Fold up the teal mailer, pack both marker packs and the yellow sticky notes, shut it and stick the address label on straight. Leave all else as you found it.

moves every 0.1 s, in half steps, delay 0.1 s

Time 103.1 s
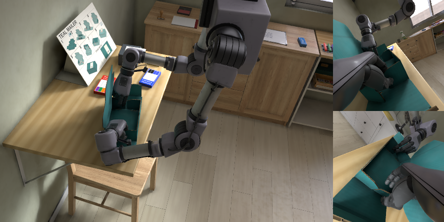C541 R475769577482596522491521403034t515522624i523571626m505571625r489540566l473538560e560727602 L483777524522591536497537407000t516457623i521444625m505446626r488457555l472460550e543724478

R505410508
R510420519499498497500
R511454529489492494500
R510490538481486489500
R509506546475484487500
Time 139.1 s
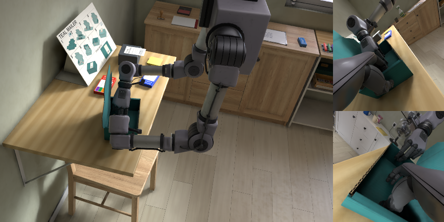C541 R478782562493600500496500400057t515511625i524581625m505583625r489540565l473538559e557727598 L481776526497599513500513401005t516463622i521442623m505443623r488457554l472460551e556727480

hold
hold
R504506506 Lt501494499m500501500r500500501
R504490506 L506526502t500499500i500501500m500501500
R507462505 L506516502t500501500i500499500m500499500r500500501
R506436502t500499500i500501500r500500501l500500501 L506500502r500500501
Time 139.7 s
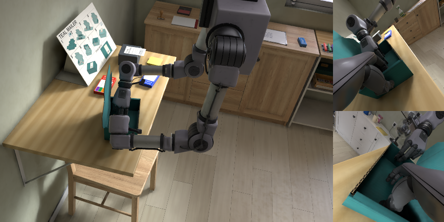C541 R478781563493600500496500400056t515512625i524582626m505583625r489540565l473538559e557727598 L481776526497599513500513401007t515465623i521443623m505443623r488457553l472460551e556727480

R506428500 L506480502t500500499i500498500m500498500
R506430500 L502456501t500500499i500498500m500498500
R503432499 L498442499t500504500i500495500m500496500
R508434503501502498500 L500438500t500509501i501491501m500491501r500502505l500502504
R528452527501512496500 L500444500t500510502i501491502m500491502r500503506l501503505
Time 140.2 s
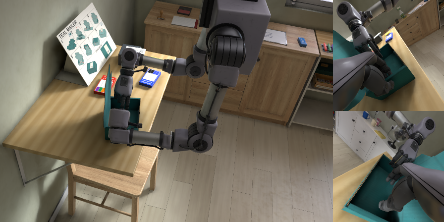C541 R480763563492600501495500400057t515511625i524583626m505583625r489540566l473538560e558727597 L482767526499599512500512401012t515466622i522439624m505440623r488457554l472460551e555727480

R545476557505524493500 L501450496502498501500t500505502i500496502m500496502r500503507l501502506
R530490581505536491500 L504436478505494504500t500505501i500496501m500496501r500501506l500501505
R502494594505546491500t500498500i500502500m500502500 L505416457509490505500t500507501i501494500m500493501r500500505
R481498599505548491500t500494500i501505500m500506500 L505408446512488507500t500510500i501490500m500490500l500500502
R473502597505548493500t500491500i501508500m500509500 L505410446512490507500t500509500i501491500m500491500r500500502
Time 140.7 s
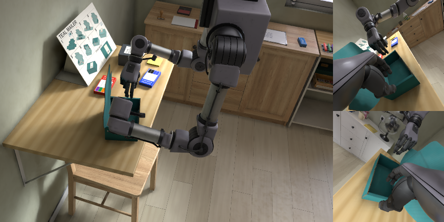C541 R486755580499600505469505405058t515511625i524583626m505583625r489540566l473538560e565727615 L483748521496599515504515401034t515478624i523429626m505429625r489460564l473463558e555725471

R465502596504548495500t500489500i501510500m500511500 L505408444513492505500
R459504594503546497500t500489500i501511500m500511500 L503408446512494502500
R456506592503546499500t500490499i501510500m500509500 L503410446513498500500m500499500
R453508594502548501500m500506500 L503406446514498497500
R449508592501546503500i500502500 L503406444513500494500
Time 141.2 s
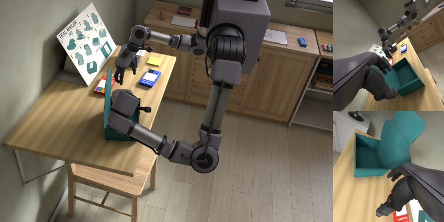C541 R477755606507600506432509427089t515495625i525599626m505598625r489540566l473538560e564719639 L484723507491596526510527404051t515486624i523420626m505420625r489460566l473462559e554713443

R446510589501544504500 L502414448511502493500
R443512586500544506500 L499446468508500495500
R440516582500542506500
R433518580499540508500
R427520571499536508500
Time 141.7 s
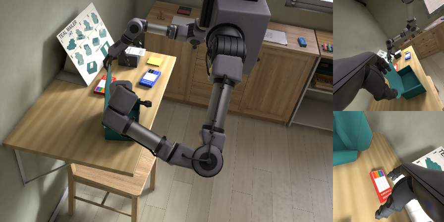C541 R462757629506600502408506462094t515492624i526601626m505601625r489540566l473538560e559712649 L485705497496594534512534407052t515487624i523420626m505420625r489460566l473462559e551698426

R421526552499528508500
R420532539500522506500
R448522519
hold
hold
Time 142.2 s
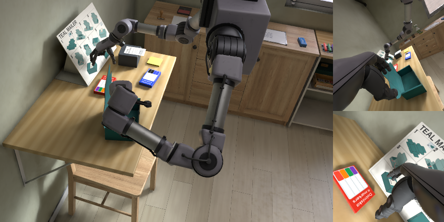C541 R443763643501600499401501485094t515492624i526601626m505601625r489540566l473538560e546711646 L484705497495594534512534407052t515487624i523420626m505420625r489460566l473462559e551698426

R499504496501500503500
R499502497
hold
B500501499
B498506492
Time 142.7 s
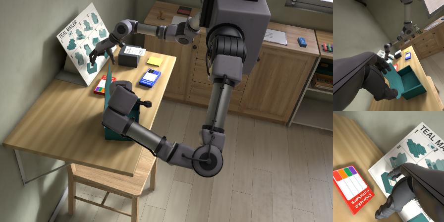C541 R443763643500600500401500485094t515492624i526601626m505601625r489540566l473538560e546711646 L484706497496594534512534407052t515487624i523420626m505420625r489460566l473462559e551698426

B495515479
B492525464
B489535450
B488542439
B487546434
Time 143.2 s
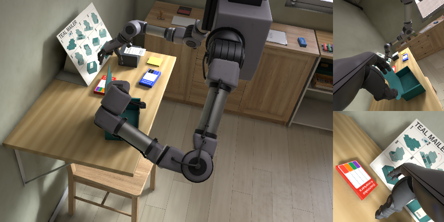C541 R456763646500600500400500495094t515492624i526601626m505601625r489540566l473538560e559711638 L482706497499594534502534406052t515487624i523420626m505420625r489460566l473462559e542698419

B486550429
B486548431
B487546433
B488541441
B490534450
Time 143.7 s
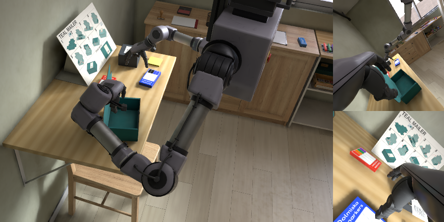C541 R490764647500600500402500521094t515492624i526601626m505601625r489540566l473538560e588711613 L477706496508594533478534409052t515487624i523420626m505420625r489460566l473462559e515698405

B492526462
B495516477
hold
hold
hold
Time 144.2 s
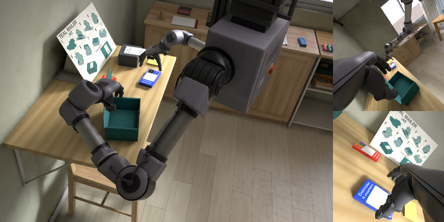C541 R506764644500600500405500533094t515492624i526601626m505601625r489540566l473538560e599711599 L475706496512594532467534412052t515487624i523420626m505420625r489460566l473462559e501698402

hold
hold
hold
R503532503
R505564508500502500500
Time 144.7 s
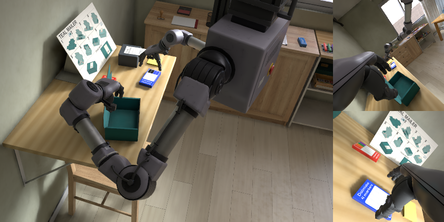C541 R506764644500600500405500532094t515492624i526601626m505601625r489540566l473538560e598711599 L475706496512594532467534412052t515487624i523420626m505420625r489460566l473462559e501698402

R504574506
R501564503
R501550503
R502536501
R500518500
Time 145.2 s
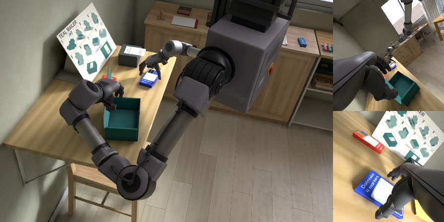C541 R507780645500600500406500533094t515492624i526601626m505601625r489540566l473538560e594713596 L475706496512594532467534412052t515487624i523420626m505420625r489460566l473462559e501698402

R500506500
hold
Rt500503500i500499500m500498500
Rt500507500i500496500m500495500
Rm500495500
Rt500506500i500496499m500495500
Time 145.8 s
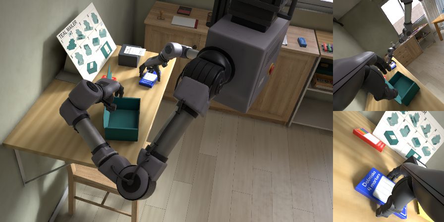C541 R507782646500600500406500533086t515497624i525598626m505598625r489540566l473538560e593714595 L475706496512594532467534412052t515487624i523420626m505420625r489460566l473462559e501698402

Rt500506500i500496499m500495500
Rt500507500i500496500m500495500
Rt500507500i499494500m500495500
Rt500506500i499493500m500495500
Rt500501500m500499500
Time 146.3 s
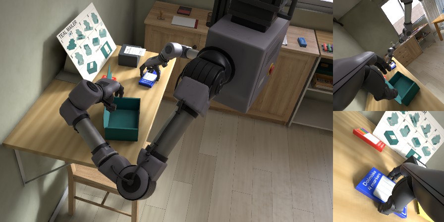C541 R507782645500600500406500533072t515505624i525591625m505592625r489540566l473538560e593714595 L475706496512594532467534412052t515487624i523420626m505420625r489460566l473462559e501698402

Rt501506501i500499501m500498500
R500500500t501513500i500497501m500496500r500500497l500500498
Rt501518500i500494501m500494500
Ri500492500m500493499r500500497l500500497
Rm500492499r500500497
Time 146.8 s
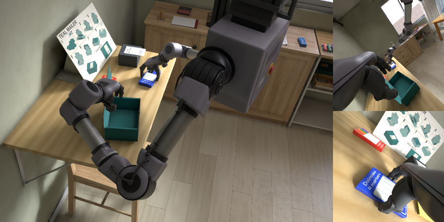C541 R507782646500600500406500533069t515507624i525591626m505591625r489540563l473538558e593714595 L475706496512594532467534412052t515487624i523420626m505420625r489460566l473462559e501698402

Rl500500498
Rr500500497l500500498
hold
Rr500501497l500500498
hold
Rr500501498l500501498
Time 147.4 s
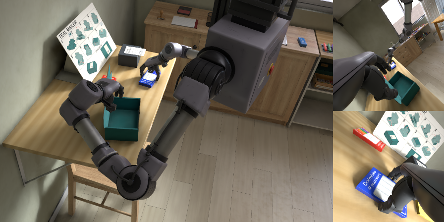C541 R507782646500600500406500533069t515507625i524591625m505591625r488541558l473538554e593714595 L475706496512594532467534412052t515487624i523420626m505420625r489460566l473462559e501698402

R499500502
Rr500501498l500501498
hold
hold
R500488500r500501500l500501499
R500472500
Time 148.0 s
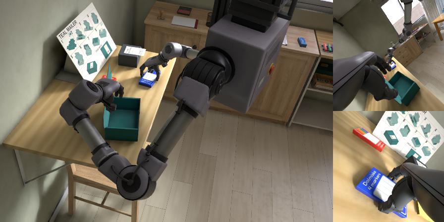C541 R506782646500600500406500533069t515507625i524591625m505591625r488542556l473539551e593714596 L475706496512594532467534412052t515487624i523420626m505420625r489460566l473462559e501698402

R500452500
R499434497
R502420482498496499500
R505418463498492499500
R509430440498488499500
